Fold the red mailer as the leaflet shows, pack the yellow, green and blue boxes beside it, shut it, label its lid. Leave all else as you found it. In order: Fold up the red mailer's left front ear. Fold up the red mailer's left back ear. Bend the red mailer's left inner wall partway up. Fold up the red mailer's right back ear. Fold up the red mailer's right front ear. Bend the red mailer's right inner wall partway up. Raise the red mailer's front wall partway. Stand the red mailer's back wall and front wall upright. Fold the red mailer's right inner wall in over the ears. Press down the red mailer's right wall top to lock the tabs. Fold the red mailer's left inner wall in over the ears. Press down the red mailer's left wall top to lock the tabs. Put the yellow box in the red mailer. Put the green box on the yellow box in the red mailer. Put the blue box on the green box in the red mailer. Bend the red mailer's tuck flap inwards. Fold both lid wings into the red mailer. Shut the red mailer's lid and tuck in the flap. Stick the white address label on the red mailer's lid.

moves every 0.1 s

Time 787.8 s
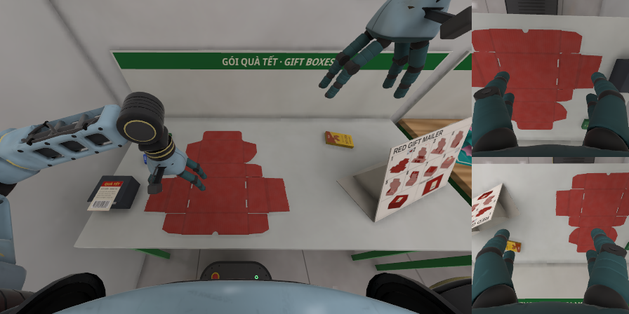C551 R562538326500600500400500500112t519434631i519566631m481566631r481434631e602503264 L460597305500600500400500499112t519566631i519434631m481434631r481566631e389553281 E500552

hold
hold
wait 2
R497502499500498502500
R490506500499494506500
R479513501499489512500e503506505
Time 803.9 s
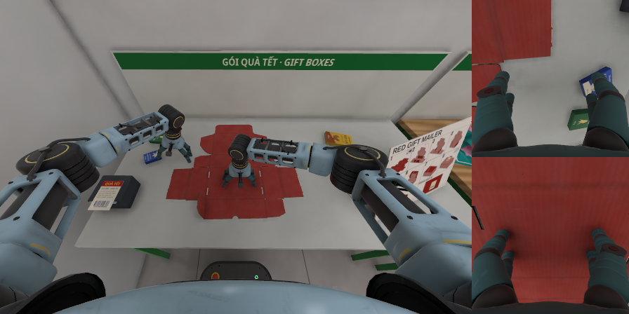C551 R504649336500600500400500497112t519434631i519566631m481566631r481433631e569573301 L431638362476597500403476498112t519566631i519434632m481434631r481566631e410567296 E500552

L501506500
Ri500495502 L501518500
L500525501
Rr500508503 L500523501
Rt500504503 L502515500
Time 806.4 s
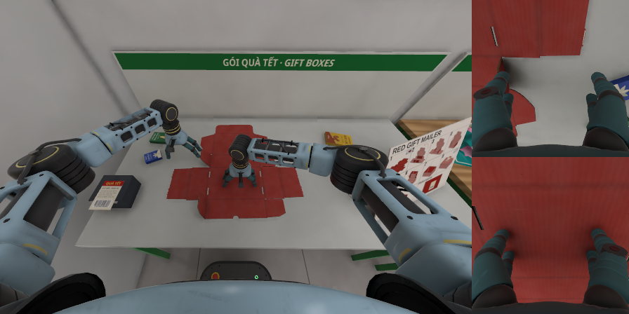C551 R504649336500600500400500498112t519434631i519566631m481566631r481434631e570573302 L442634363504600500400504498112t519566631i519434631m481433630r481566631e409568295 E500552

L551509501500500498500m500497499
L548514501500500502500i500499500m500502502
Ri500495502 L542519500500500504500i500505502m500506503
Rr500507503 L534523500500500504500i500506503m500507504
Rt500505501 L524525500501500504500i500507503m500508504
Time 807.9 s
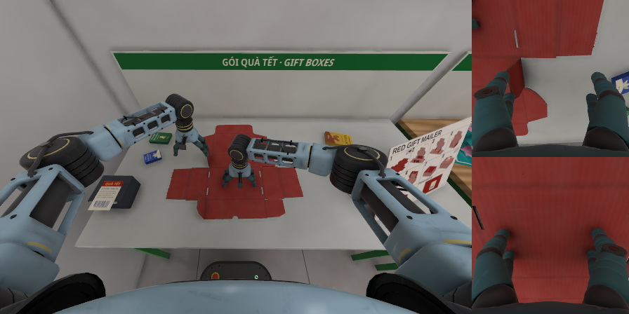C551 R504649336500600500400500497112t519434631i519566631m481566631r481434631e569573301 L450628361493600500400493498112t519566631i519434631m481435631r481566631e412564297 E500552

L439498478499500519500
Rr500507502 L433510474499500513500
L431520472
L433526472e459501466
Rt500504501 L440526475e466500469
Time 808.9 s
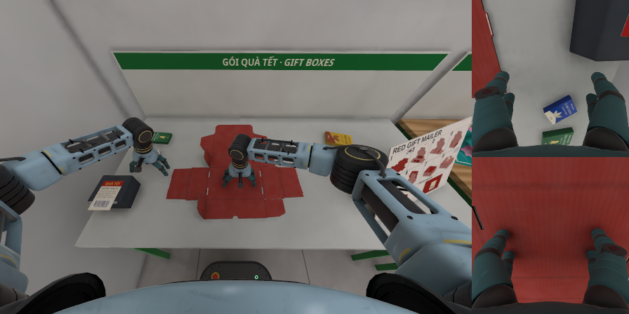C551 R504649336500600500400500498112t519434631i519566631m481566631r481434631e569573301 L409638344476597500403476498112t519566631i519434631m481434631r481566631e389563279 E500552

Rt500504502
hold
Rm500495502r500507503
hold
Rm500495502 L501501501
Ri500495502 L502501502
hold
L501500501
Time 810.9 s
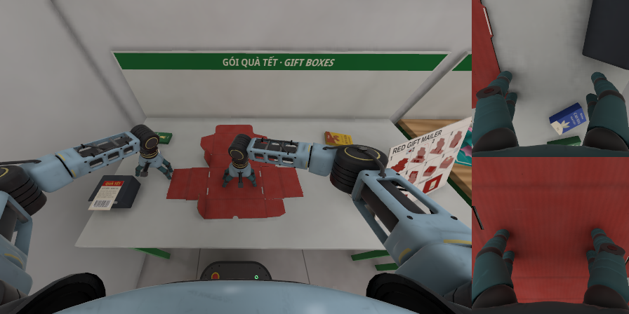C551 R504649336500600500400500498112t519434631i519566631m481566631r481434631e569573302 L411646344476597500403476498112t519566631i519438633m481439633r481566631e392567281 E500552

Rm500496502r500507503 L505501500i500495498m500493498
Rt499505502 L504500500i500494497m500491497
L503499500i500492497m500490497
Rr500508503 L503497501m500489496
L504494501i500491497m500488495
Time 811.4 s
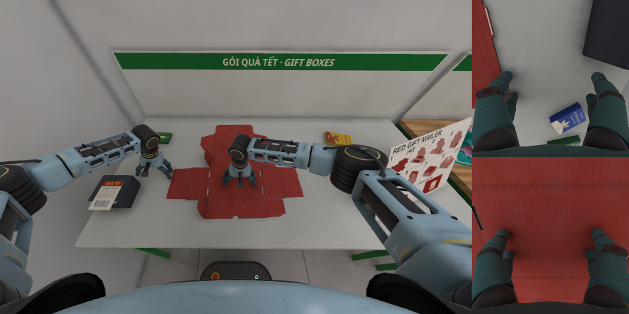C551 R504649336500600500400500498112t518433631i519565631m481566631r481433631e569573302 L412645344476597500403476497112t519566631i519437632m481439633r481566631e392566281 E500552

Rt500505502i500496501 L505490501500500498500i500491496m500488494
L505487501500500493500i500491496m500487494
Ri500497502 L506484501500500488500i500490496m500486494
Rt500506502 L509482501500500485500i500496498m500484493
L515479501501500485500i500502501m500483493
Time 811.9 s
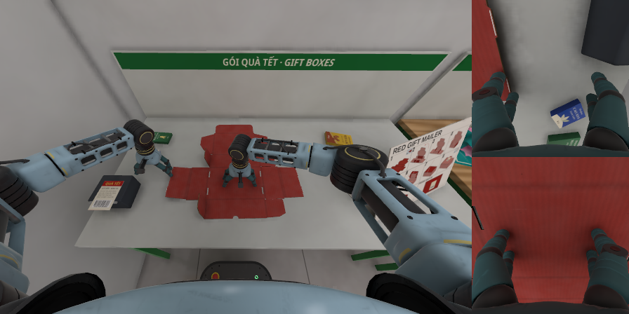C551 R504649336500600500400500498112t518434631i519566631m481566631r481434631e569573301 L413640344485599499401485497112t519566631i519429629m481441633r481566631e390565279 E500552

Rr500508503 L520477501501500486500i500505502m500481492
L524476501501500486500m500479491
L529473502500501488500m500476489
Rm500496501r500508503 L532470502500501490500m500479491e500491503
Rt500505502 L534466501500500492500m500502501
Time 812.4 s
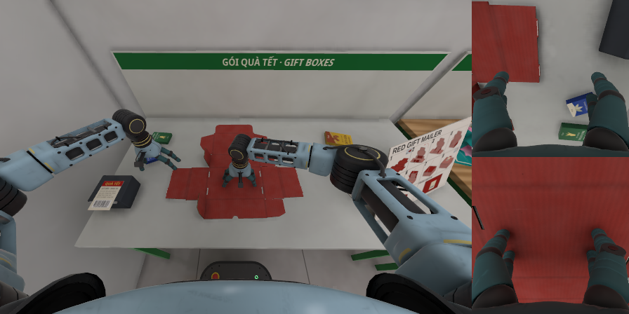C551 R504649336500600500400500498112t518434631i519567631m481566631r481434631e569573301 L422630345503600500400503498112t519566631i519433631m481422625r481566631e387562277 E500552

L538466500500500493500m500511505
Rm500496502 L546469500m500512506
L550473501
L547480502
L539487501
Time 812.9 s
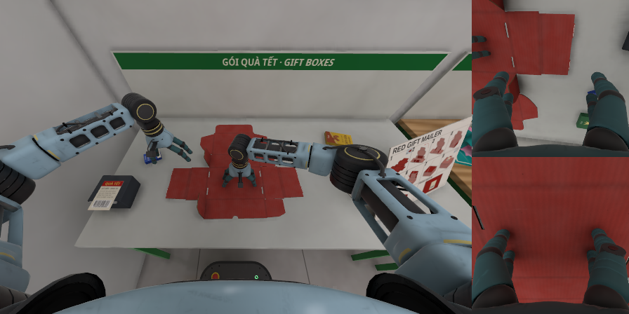C551 R504649336500600500400500498112t519434631i519567631m481567631r481434631e569573301 L440617345509600501400509497112t519566631i519433631m481433631r481566631e391560283 E500552

Rt500504502 L524494501m500501500
Ri500495502m500495502 L506498500
L477501500500500500500
L453501499500500501500
Ri500495501 L451493499500500505500e484491484
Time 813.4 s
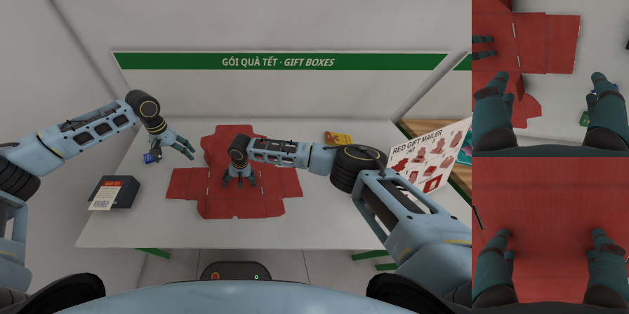C551 R504649336500600500400500498112t519434632i519566631m481566631r481434631e568573301 L439616345508600501400508497112t519566631i519433631m481434631r481566631e391559282 E500552

L464485499499500509500e492488493
Rr500507502 L482485500499500509500
Rt500505501
hold
hold
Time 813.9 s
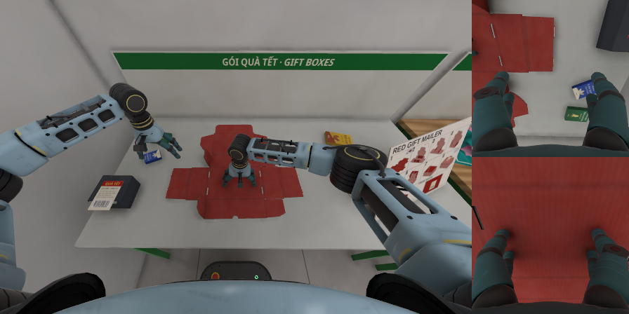C551 R504649336500600500400500498112t519434631i519566631m481566631r481434631e569573301 L430612345500600500400500497112t519566631i519433631m481434631r481566631e389556280 E500552

hold
Rr500507503 L490508500500500504500
Ri500496502 L478516500500500508500
L463526500500500513500
Rm500495501 L455533500500500516500
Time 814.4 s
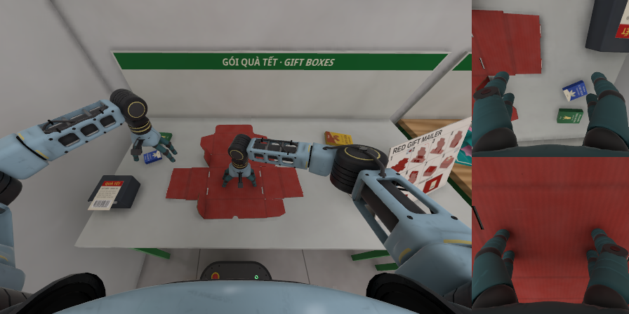C551 R504649336500600501400500498112t519434631i519566631m481566631r481434631e569573301 L423616345493600500400493497112t519566631i519433631m481434631r481566631e388557280 E500552

L455542500500500516500
Rt500504502 L461548500500500513500
Ri500495502 L474549500500500509500
L487545500
Rm500496502 L496530500
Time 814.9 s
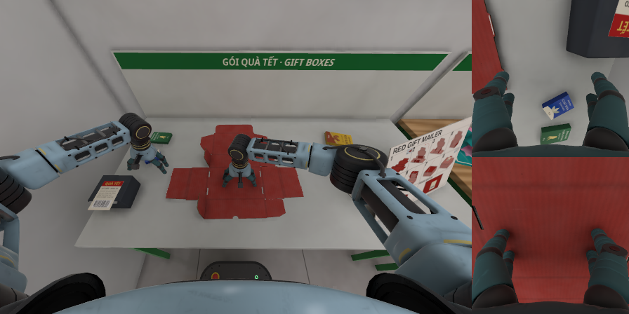C551 R504649336500600500400500498112t519434631i519566631m481566631r481434631e569573301 L408636344476597499403476497112t519566631i519434631m481434631r481566631e389562279 E500552

L500516500
Rt500505502
hold
hold
L502511500
L502521500e505505504
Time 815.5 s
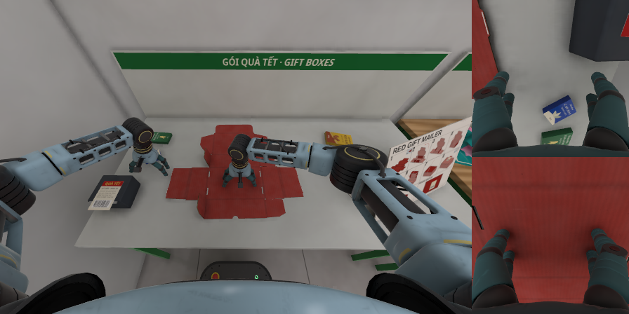C551 R504649336500600500400500498112t519434631i519566631m481566631r481434631e569573301 L408639344476597500403476497112t519566631i519433631m481434631r481566631e389564279 E500552

Rm500496502r500508502 L502524500
L502519501500501500500
L505511501
L508505501
Ri500496503 L510502500
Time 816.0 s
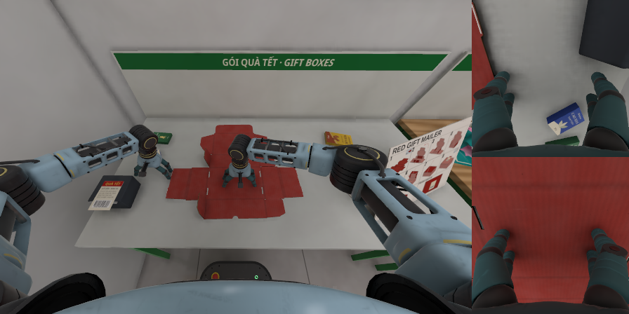C551 R504649336500600500400500498112t519434631i519566631m481566631r481434631e569573301 L409646345476597500403476498112t519566631i519434631m481434631r481566631e391566281 E500552

Rr500507503 L510502500
L509502500
Ri500495502 L507501500i500495498m500495498
Ri500495501 Li500492498m500493498
L505500500i500490497m500491497
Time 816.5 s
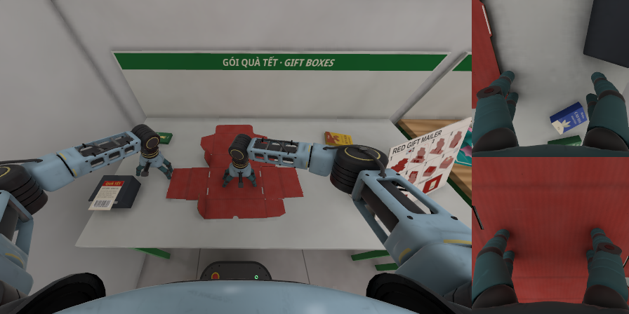C551 R504649336499600500400499498112t519434631i519566632m481566631r481434631e569573302 L412646345476597500403476498110t519566631i519440633m481440633r481566631e392566281 E500552

L505499500i500489496m500490497
L505497500i500488495m500489496
Ri500496501 L505494500500500500500i500487494m500488495
L505491500500500498500i500486494m500487494
L506487500500500493500i500485493m500486494
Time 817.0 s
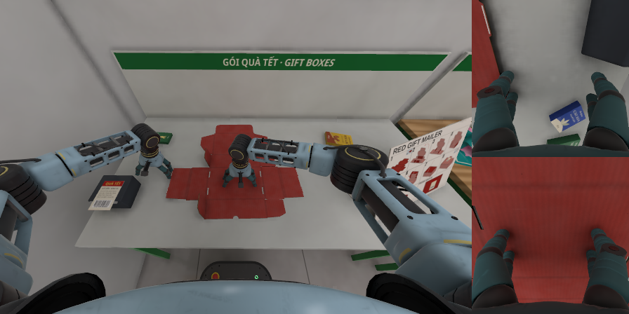C551 R504649336500600500400500498112t519434631i519566631m481566631r481434631e570573301 L412644344476597500403476498110t519566631i519440633m481439633r481566631e392566281 E500552

L507485500500501488500i500484493m500486494
Rr500508503 L511482500500501485500i500483493m500485493
L516480500500501485500i500483493m500485493
L521478500500500486500i500483492m500484493
L525477501500500487500i500484492m500485493
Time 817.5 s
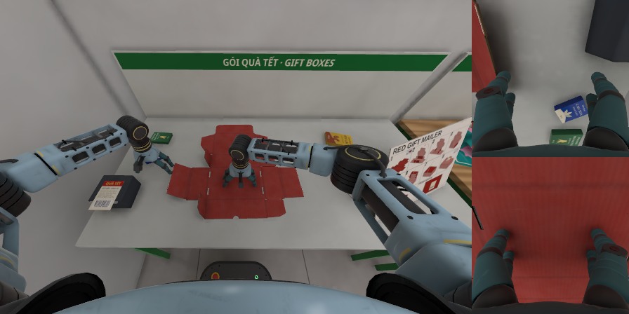C551 R504649336500600500400500498112t519434631i519566631m481566631r481434631e570573301 L414637345492600500400492498112t519566631i519436632m481436631r481566631e388563277 E500552

Rt500506501 L529474501500500489500i500486493m500487494
Rm500496501 L530469501500500491500i500493496m500496498
Rm500496501r500508503 L534466501500500492500i500498499m500501500
Rt500505502i500496502 L539466500500500493500i500501501m500504502e505492509
L546468501i500503502m500508504e510491515
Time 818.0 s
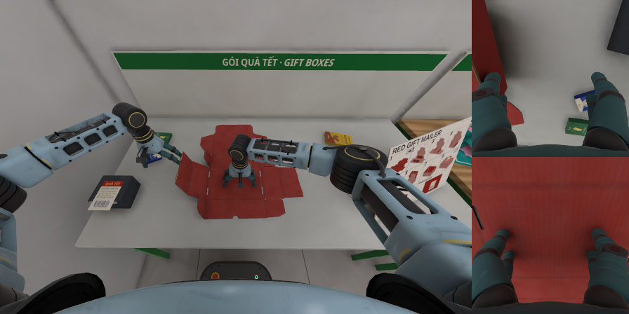C551 R504649336500600501400500497112t519435631i519566631m481566631r481434631e569573301 L428624345507600501400507498112t519566631i519424627m481425627r481566631e388561278 E500552

L550473501i500504502m500509504
L547480501i500504501
Rt500504502 L539487501499500500500i500504501
L524493501i500503501
Ri500495502 L506498500i500502501
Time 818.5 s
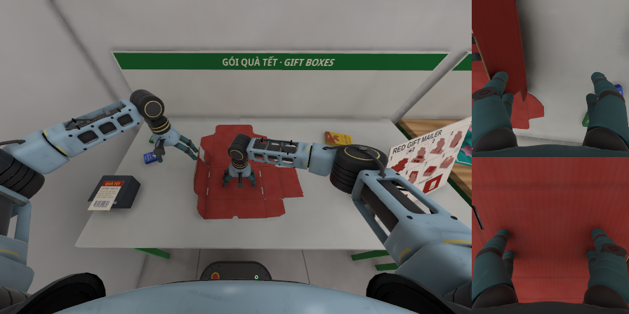C551 R504649336500600500400500498112t519434631i519566631m481566631r481434631e569573301 L445616345509600500400509498112t519566631i519433630m481433631r481566631e393559285 E500552

L477501500
L453502499500500501500
Rm500496502r500508502 L451494499500500505500
L464485499500500509500
L482484500500500508500
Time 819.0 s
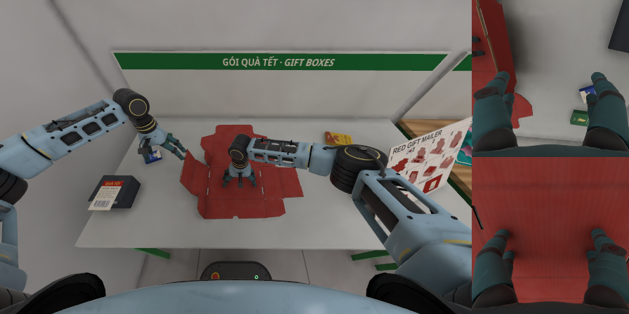C551 R504649336500600500400500498112t519434631i519566631m481566631r481434631e569573301 L432614345505600500400505498112t519566631i519434631m481434631r481566631e389558280 E500552

hold
hold
Rt500504502
Rm500495502r500507503
hold
R503502499 L509502500
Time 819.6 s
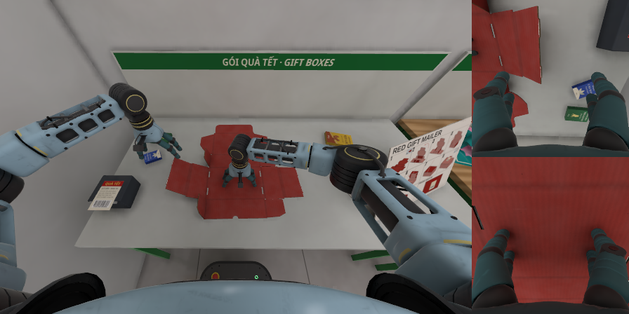C551 R504649336500600500400500498112t519434631i519566631m481566631r481434631e569573301 L430612345500600500400500498112t519566631i519434631m481434631r481566631e389557280 E500552

R507489500 L524506497
R517478504500500499500 L543510494e514503515
R533473511500500497500t500502500i500497501m500497501 L560513491
R548475518500500495500t500498499i500502499m500502499r500497499 L573515488
R558483524500500494500t500496499i500503499m500503499r500494498 L579517486
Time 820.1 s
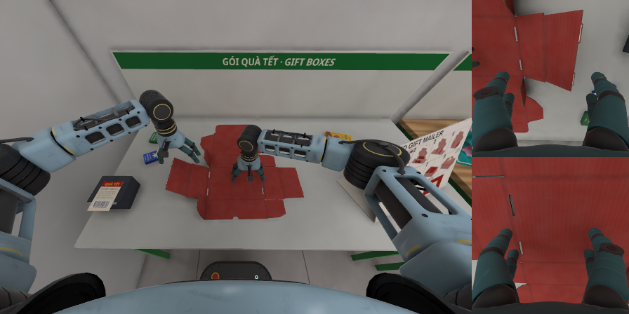C551 R515641339504600500400504498110t519437632i519563632m481563632r481439633e576569300 L450617342500600500400500498112t519566631i519434631m481434631r481566631e395559286 E500552

R563490529500500493500t500496499m500504499 L581519486
R565495530500500492500t500498499i500502499e520488496 L582520487e549513530
R566498531500500492500m500501499r500498499e517489497 L581521487e555512528
R567498531501500491500 L581522487
R566498530501500492500 L570530488
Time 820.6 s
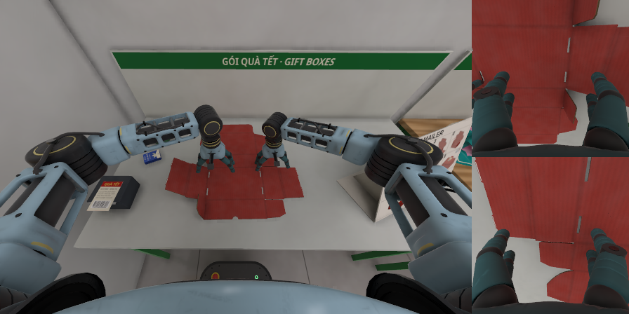C551 R539639351513599500401513497112t519434631i519566631m481566631r481434631e585564298 L480624337500600499400500498112t519566631i519434631m481434631r481566631e415564298 E500552

R564498529501500492500 L551544491
R557500526500501492500 L529551494
R548502522500501493500 L512548497
R536506517500500494500 L503539499
R524512510 L499531500
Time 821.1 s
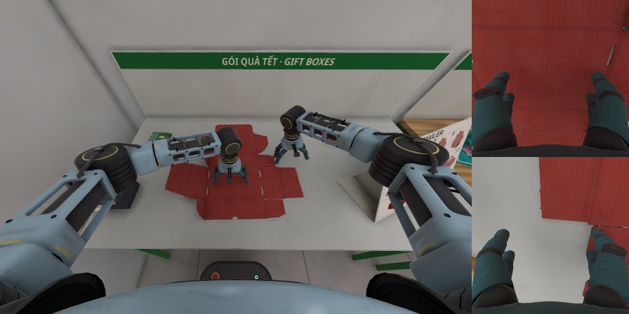C551 R563640363523597500403523498112t519434631i519566631m481566631r481434631e586564298 L494643335500600499400500498112t519566631i519434631m481434631r481566631e428573299 E500552

R514516505 L499526499
R506519502501500499500 L499522499
R502516500 L499516499
L499510499
hold
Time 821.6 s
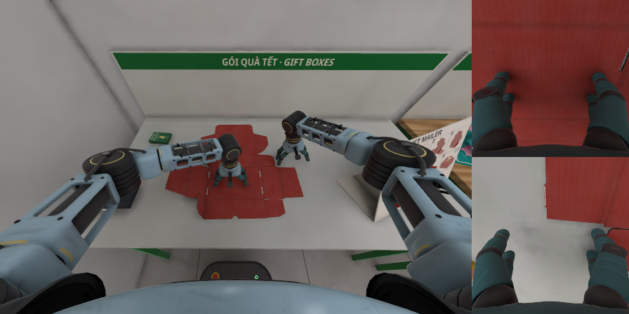C551 R566645365524597501403524498112t519434631i519566631m481566631r481434631e584567299 L495649336500600500400500498112t519567631i519434631m481434631r481567631e430576299 E500552

hold
Lt500498501r500498501
hold
R498503500i500501500
R495503500 Lm500500501
R491503500m500500501 Lt500497501i500501501r500497501
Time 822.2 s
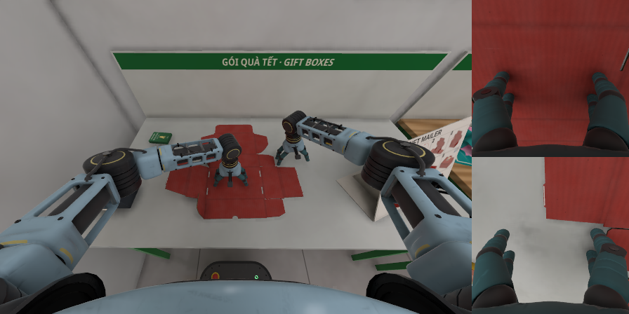C551 R566645365523597500403523498112t519434631i519564632m481566631r481434631e584567299 L494649336500600500400500498112t519567631i519434631m481434631r481567631e430576299 E500552

R490503500
R490503500
R493502500i500503499m500501500
R495502500i500503499 Lr500497501
R497501500m500504498 Lr500497502
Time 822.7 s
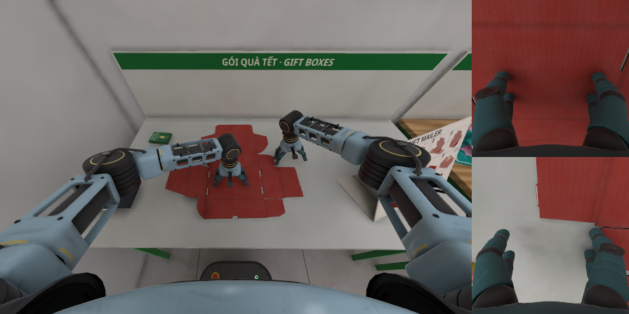C551 R563645365523597501403523498112t519434631i519563632m481563633r481434631e582567300 L494649336501600500400501498112t519567631i519434631m481434632r481567631e430576299 E500552

R497500500i500505498 Lt500497502
R497499500i500506498m500505498 Li500501500r500496502
R497498500m500506498 Lt500496502m500500499
R497495500500500500500i500507497m500506497 Li500501500
R497491500500500501500m500506497e503493500
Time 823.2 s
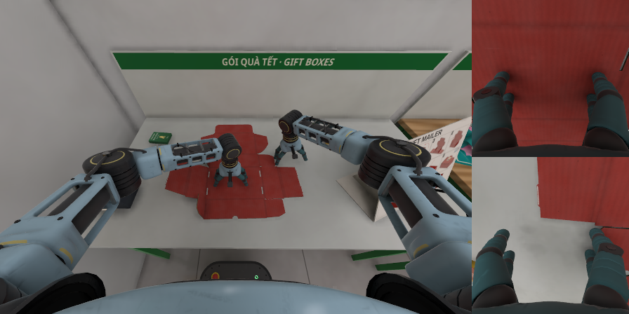C551 R563644365524597500403524498112t519434631i519564632m481564632r481434631e582567300 L494649336500600500400500498112t519567631i519434631m481434631r481567631e430576299 E500552

R497488500500500506500e509491498
R496486500500500512500i500508496m500507497 Lr500495501
R492483500500500515500 Lt500495501
R486481500500500515500i500508496m500507497
R478481500500500516500i500509496m500508497 Lr500495502
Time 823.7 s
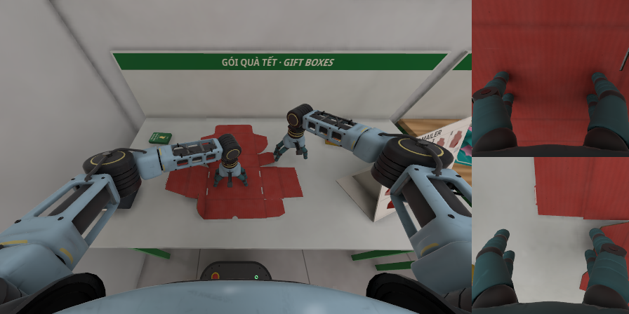C551 R561638365509600500400509498112t519434631i519563632m481563632r481434631e587564298 L494649336500600500400500498112t519566631i519433631m481434630r481567630e429576299 E500552

R470484499500500516500 Li500502501m500501501
R461489499499500515500i500511496m500510496 L498508499
R454496499499500512500m500511496
R449506499i500510496m500509496
R449513499500500500500 Lt500495502r500494503
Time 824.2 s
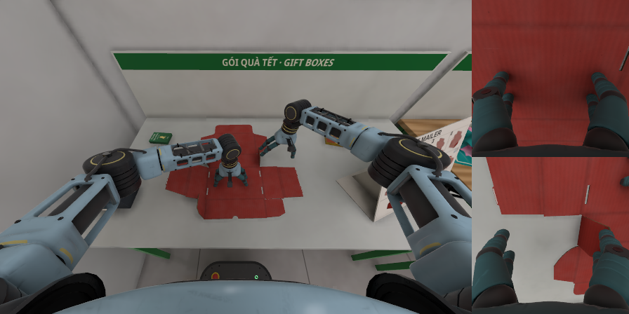C551 R545635365490599500401490498112t519434631i519576627m481576627r481434631e587565299 L494649336500600500400500498112t519566631i519433631m481433631r481566631e430576299 E500552

R455518499500500496500i500498501m500497501
R461522499500500495500i500495502m500494503
R471525499500500495500i500493503m500492504 Lt500496502i500503501m500502501
R480525499500500496500i500492504m500491504e474507505 Lr500495502
R490518499i500491504m500490504 Li500504502
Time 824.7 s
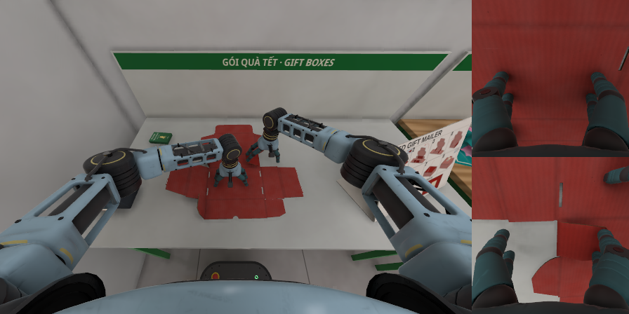C551 R531644364495600500400495498112t519434631i519573628m481573628r481434631e574569302 L495649336500600500400500498112t519566631i519433630m481433631r481566632e430576299 E500552

R498508500i500490504m500489504
R508492500500500500500i500489504m500488505 Lm500503501
R516476500500500501500i500493503m500493503
R526460500500500499500i500499501m500499501 Lr500495501
R532453498500500495500i500502500m500502500 Li500505501
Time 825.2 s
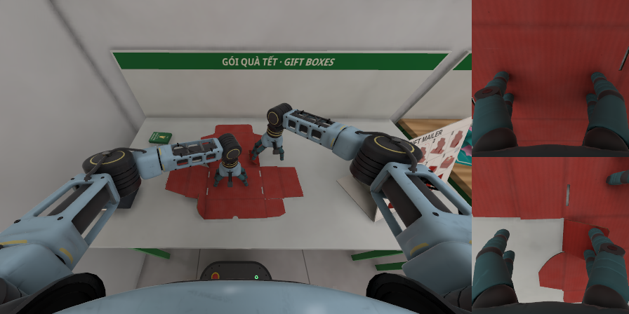C551 R535638364495600500400495498112t519434631i519563632m481562632r481434631e578566301 L494649336500600500400500498112t519566631i519433631m481434631r481566631e430576299 E500552

R532461486500499491500i500503499m500503499 Lm500503501
R530474470500500488500m500503499 Li500505502
R532484450500500485500e543484482
R535489435500500483500e546486476 Lm500503502
R538498424499500484500e548489470
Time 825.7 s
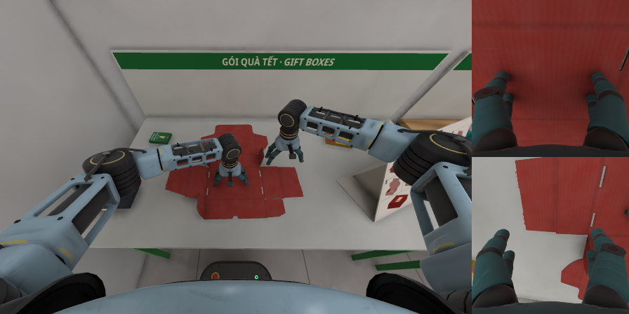C551 R551626348515599502401515498112t519434631i519566631m481566631r481434631e595559296 L494649336500600500400500498112t519566631i519434631m481434631r481566631e430576299 E500552

R538508418499500487500e546496465
R535520418498500492500e544500461
R531528422e539505459 Lr500495502
R525529432
R519526445 Lt499496502
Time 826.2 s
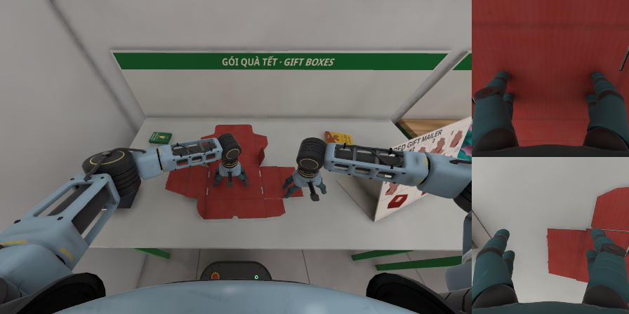C551 R565635317524597502403524498112t519434631i519566631m481566631r481434631e613558280 L494649336500600500400500498112t519566631i519434631m481434631r481566631e430576299 E500552

R511517464 Lr500494503
hold
Lm500503501
Lt500495501m500503500
hold
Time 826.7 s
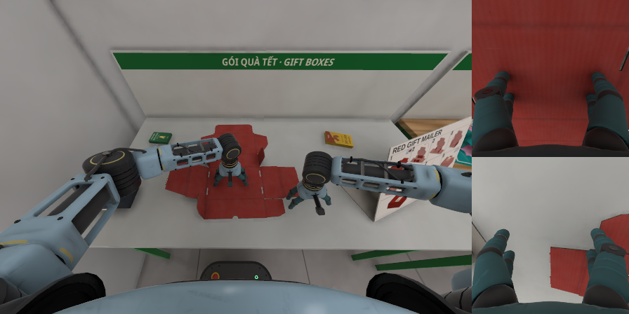C551 R567638310524597500403524498112t519434631i519566631m481566631r481434631e616559275 L494649336500600500400500497112t518566631i519434631m481434631r481567631e430576299 E500552

hold
R500500500
R500502500
R500512501500500499500 Li500505501r500493502
R500522502
R500524502
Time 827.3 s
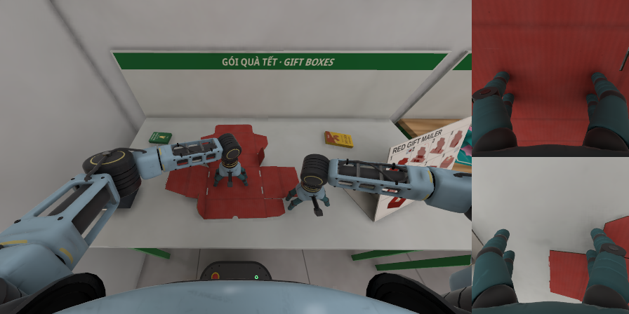C551 R567641310524597500403524498112t519434631i519566631m481566631r481434631e616561275 L494649336500600500400500498112t518566631i519434631m481434631r481566631e430576299 E500552

R498518501 Lm500503502
R496510500501500500500 Li500505502
R493505500 Lt500495502
R491504500
R491504500
